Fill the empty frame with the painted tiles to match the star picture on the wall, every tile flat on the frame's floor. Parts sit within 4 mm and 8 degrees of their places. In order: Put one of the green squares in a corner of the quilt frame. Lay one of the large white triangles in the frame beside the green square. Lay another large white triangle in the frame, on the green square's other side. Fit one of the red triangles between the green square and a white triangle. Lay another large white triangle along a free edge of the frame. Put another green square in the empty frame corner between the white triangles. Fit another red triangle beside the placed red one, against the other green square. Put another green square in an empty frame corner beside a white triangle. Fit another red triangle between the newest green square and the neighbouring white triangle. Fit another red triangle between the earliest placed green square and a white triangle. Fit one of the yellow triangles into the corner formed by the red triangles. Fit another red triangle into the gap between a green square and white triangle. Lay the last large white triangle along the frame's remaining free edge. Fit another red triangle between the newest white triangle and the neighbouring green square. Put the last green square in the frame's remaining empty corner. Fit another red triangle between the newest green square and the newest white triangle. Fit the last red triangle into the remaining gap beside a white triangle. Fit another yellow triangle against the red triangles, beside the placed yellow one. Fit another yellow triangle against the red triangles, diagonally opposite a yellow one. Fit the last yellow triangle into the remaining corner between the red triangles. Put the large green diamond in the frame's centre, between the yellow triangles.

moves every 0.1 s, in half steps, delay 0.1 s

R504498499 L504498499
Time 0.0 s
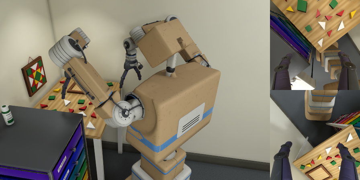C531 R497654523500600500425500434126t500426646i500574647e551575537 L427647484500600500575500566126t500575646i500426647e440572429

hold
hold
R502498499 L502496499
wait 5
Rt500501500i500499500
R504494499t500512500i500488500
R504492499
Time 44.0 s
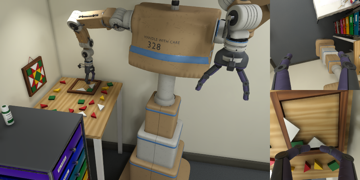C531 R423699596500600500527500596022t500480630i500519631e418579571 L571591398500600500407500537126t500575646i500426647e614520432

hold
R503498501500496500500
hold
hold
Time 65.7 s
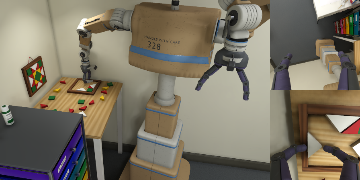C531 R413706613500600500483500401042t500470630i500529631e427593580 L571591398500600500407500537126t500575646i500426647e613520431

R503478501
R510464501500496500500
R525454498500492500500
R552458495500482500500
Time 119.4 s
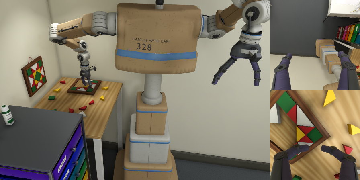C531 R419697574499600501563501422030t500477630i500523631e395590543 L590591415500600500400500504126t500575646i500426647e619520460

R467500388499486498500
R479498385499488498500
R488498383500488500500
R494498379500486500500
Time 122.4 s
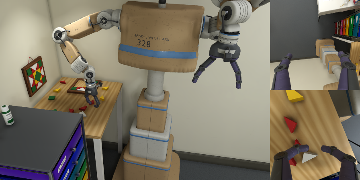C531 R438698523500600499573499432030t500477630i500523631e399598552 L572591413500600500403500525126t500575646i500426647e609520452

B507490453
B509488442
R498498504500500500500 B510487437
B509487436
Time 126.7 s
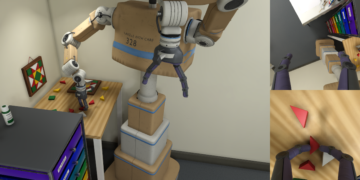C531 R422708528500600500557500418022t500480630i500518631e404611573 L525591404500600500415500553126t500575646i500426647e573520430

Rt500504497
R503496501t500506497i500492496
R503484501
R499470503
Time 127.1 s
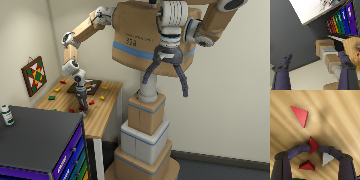C531 R422707528500600500557500418022t500480630i500518630e404611573 L525591404500600500415500553126t500575646i500426647e573520430

R491458511
R476452525500498500500
R459458554
R445472584
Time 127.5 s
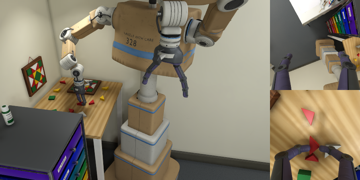C531 R418699531500600500558500418022t500480630i500518630e402606576 L525591404500600500415500553126t500575646i500426647e573520430

R443486607499500498500
R452494620
R469496628
R485496630
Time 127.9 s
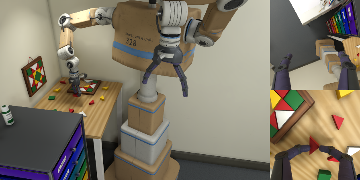C531 R407697554500600500558500418022t500480630i500518630e399588590 L525590404500600500415500553126t500575646i500426647e573520430

R502496633
R516496629
R530496629
R543498623
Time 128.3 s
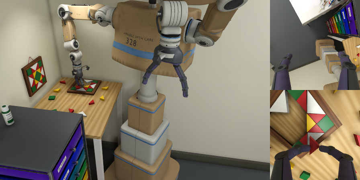C531 R407697582501600500558500419021t500480630i500518630e399573595 L525591404500600500415500553126t500575646i500426647e572520430

R550502616
R554508603
R544510574
R529510543
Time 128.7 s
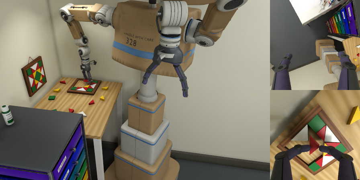C531 R417698605501600500558499419021t500480630i500518630e400574597 L525591404500600500415500553126t500575646i500426647e572520430

R515506519
R507500507501498502500
hold
hold
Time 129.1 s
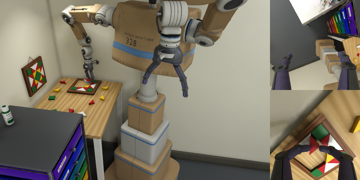C531 R419699609500600500559500419021t500480630i500518630e402577599 L525591404500600500415500553126t500575646i500426647e572520430

R503502498500502500500
R505506497
R503508498
R503510501
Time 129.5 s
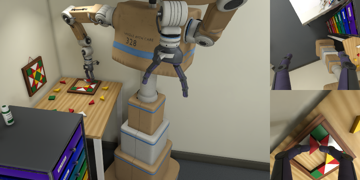C531 R420701609501600500558500419022t500480630i500518630e402578599 L525591404500600500415500553126t500575646i500426647e572520430

R503510501
R503510501
R504508502
R505508504
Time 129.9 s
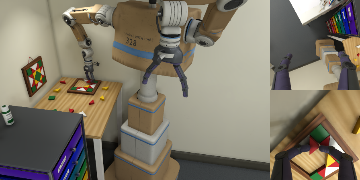C531 R420703608500600500558500419022t500480630i500518630e403580600 L525591404500600500415500553126t500575646i500426647e572520430

R505506504
R504502502
hold
hold
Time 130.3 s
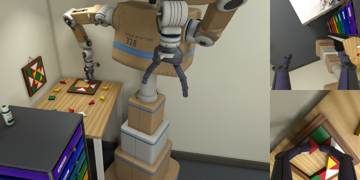C531 R420705609500600500558500419022t500480630i500518630e404582600 L525591404500600500415500553126t500575646i500426647e572520430

Rt500504498i500493497
Rt500501499i500498499
Rt500499500i500501500
R504494502t500497500i500504500
R504484502t500494500i500506500
R502474499t500492500i500510500
R490464488498490501500
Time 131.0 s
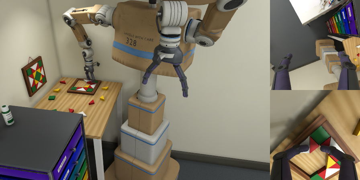C531 R420703609501600500558500419030t500475630i500522630e403581600 L525591404500600500415500553126t500575646i500426647e572520430

R477462472498476501500
R456474445500454500500
R439490418500434500500
R433496395500420500500
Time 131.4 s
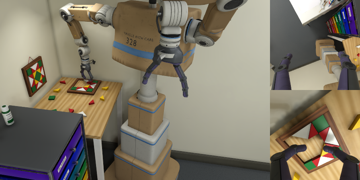C531 R413697601500600500576500435041t500471630i500528630e400573597 L525591404500600500415500553126t500575646i500426647e572520430

R439496382500414500500
R453496375500412500500
R466498369500410500500
R481498369502412499500
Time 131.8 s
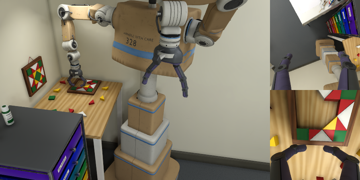C531 R402697575500600499600500492042t500471630i500529630e398573594 L525591404500600500415500553126t500575646i500426647e572520430

R495496365502412499500
R514496369500414500500
R528498369500412500500e497588437
R545500372501412502500e499590419
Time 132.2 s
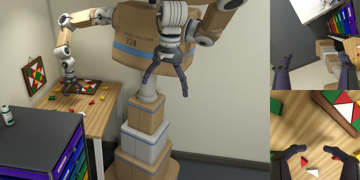C531 R402697547501600499584500554042t500471630i500529630e399587590 L525591404500600500415500553126t500575646i500426647e573520430

R558500380501414502500
R569510394501418502500
R574520405501422502500
R561520436501444502500
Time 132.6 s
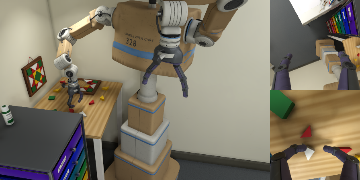C531 R414699522500600500538500593042t500471630i500529630e400605572 L525591404500600500415500553126t500575646i500426647e573520430

R543514464500464500500
R522506486500484500500
R508500497
hold
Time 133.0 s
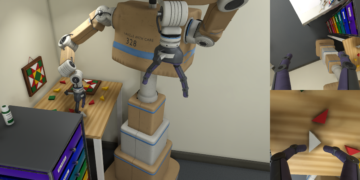C531 R421702515500600500515500599042t500471630i500529630e403612562 L525591404500600500415500553126t500575646i500426647e573520430

hold
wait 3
R502498503
hold
hold
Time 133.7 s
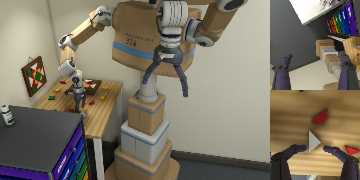C531 R421702515500600500515500599042t500471630i500529630e403612562 L525591404500600500415500553126t500575646i500426647e573520430

hold
R501508502
R499518503
R501524502
R501522502
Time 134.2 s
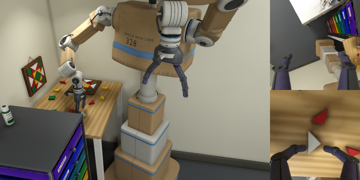C531 R421704516500600500515500599042t500471630i500529630e404613562 L525591404500600500415500553126t500575646i500426647e573520430

R501516502
R501510502
hold
hold
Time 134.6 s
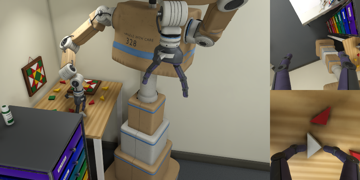C531 R421708516500600500515500599042t500471630i500529630e405614562 L525591404500600500415500553126t500575646i500426647e573520430

hold
hold
Rt500506500i500495500
hold
Rt500505500i500495500
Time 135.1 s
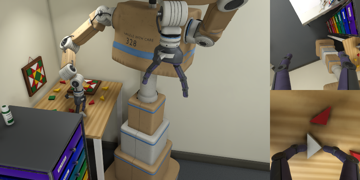C531 R421709516500600500515500599036t500474630i500527630e405614562 L525591404500600500415500553126t500575646i500426647e573520430

Ri500495500
R503498501t500499499i500497499
Rt500501498i500494497
R503496501t500504497i500492496
R501486502i500493497
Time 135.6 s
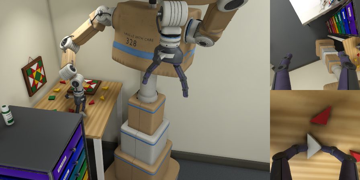C531 R421709516500600500515500599033t500474630i500524630e405614562 L525591404500600500415500553126t500575646i500426647e573520430

R499472503t500506498i500492498
R489458509500508500500
R474450519500516500500i500492497
R451458542500530500500
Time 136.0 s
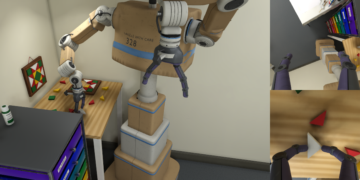C531 R419702517500600500519500598033t500475630i500524631e403612563 L525591404500600500415500553126t500575646i500426647e573520430

R432470564502544499500
R425484583502554499500
R429492595500558500500
R440496605498556501500
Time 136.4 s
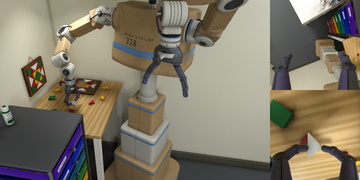C531 R405697531500600501550499586033t500475630i500524631e399602575 L525591404500600500415500553126t500575646i500426647e573520430

R450496612498558501500
R466496616500558500500
R482496622500558500500
R501496624498558501500
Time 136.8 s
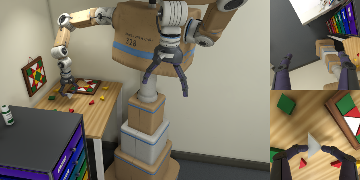C531 R395697555500600501582499558032t500475630i500524631e398587589 L525591404500600500415500553126t500575646i500426647e573520430

R516496622498558501500
R529496620500558500500
R534498617500556500500
R517504613498556501500
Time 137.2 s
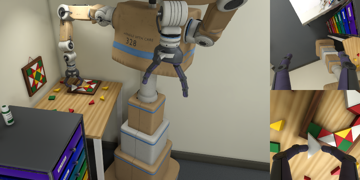C531 R398697581501600501598499518032t500475630i500524631e398573594 L525591404500600500415500553126t500575646i500426647e573520430

R492510601498550501500
R485512575498536501500
R489508548500522500500
R497504524500510500500
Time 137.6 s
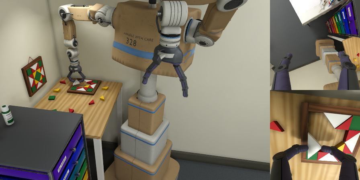C531 R397700599500600499599499487032t500475630i500524630e399573596 L525591404500600500415500553126t500575646i500426647e572520430

hold
R502496499501500502500
R502496499
hold
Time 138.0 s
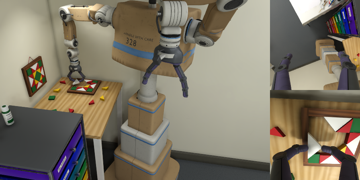C531 R396700601500600500599500484032t500475630i500524630e400574596 L525591404500600500415500553126t500575646i500426647e572520430

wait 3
R504496499
hold
hold
R503498501
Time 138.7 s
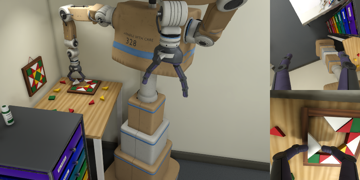C531 R396700601500600500599500484032t500475630i500524631e400574596 L525591404500600500415500553126t500575646i500426647e572520430

hold
R503498501
R501500502
R501506502
R503512501
R503514501
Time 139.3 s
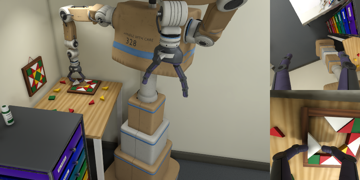C531 R396702601500600500599500484033t500475630i500524631e400575596 L525591404500600500415500553126t500575646i500426647e572520430

R503514501
R503512501
R501508502
R501504502
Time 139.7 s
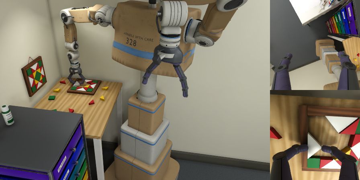C531 R396705601500600500599500484033t500475630i500524631e401578597 L525591404500600500415500553126t500575646i500426647e572520430

R500502500
Rt500506498i500490496
hold
hold
